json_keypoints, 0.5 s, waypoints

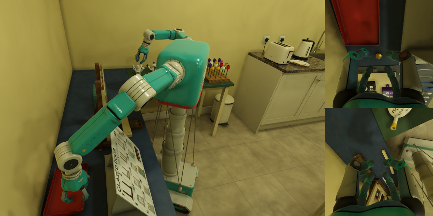R 412 -302 1040, 29 15 -95, -76 64 -13, 30, tips 0 -22 123, 22 0 123, 0 22 123, -21 0 123. L 216 771 905, 6 -4 -100, -28 -96 2, 43, tips 0 28 124, 28 0 123, 0 -28 123, -28 0 123. Base. Camera -162 1100 1585, 20 -81 -55, -95 -29 7
{"right": {"points": [377.1, -319.9, 1154.0, 430.8, -318.2, 1043.8, 392.5, -286.2, 1037.1], "thumb": [0.0, -22.0, 123.4], "index": [22.1, 0.0, 123.4], "middle": [0.0, 21.7, 123.3], "ring": [-21.4, 0.0, 122.7]}, "left": {"points": [208.4, 775.6, 1024.6, 207.2, 740.3, 905.7, 224.7, 800.7, 904.3], "thumb": [0.0, 28.0, 123.5], "index": [28.3, 0.0, 123.1], "middle": [0.0, -28.3, 123.3], "ring": [-28.1, 0.0, 123.3]}, "base": [0.0, 0.0, 0.000]}

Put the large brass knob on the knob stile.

{"right": {"points": [377.2, -319.9, 1154.0, 430.9, -318.3, 1043.7, 392.6, -286.3, 1037.1], "thumb": [0.0, -22.1, 123.6], "index": [21.5, 0.0, 123.2], "middle": [0.0, 21.2, 123.3], "ring": [-21.5, 0.0, 122.6]}, "left": {"points": [197.1, 823.8, 961.9, 190.9, 792.9, 841.9, 203.7, 854.6, 841.9], "thumb": [0.0, 28.1, 123.5], "index": [28.6, 0.0, 123.0], "middle": [0.0, -28.7, 123.2], "ring": [-27.9, 0.0, 123.2]}, "base": [-0.2, 0.0, 0.000]}
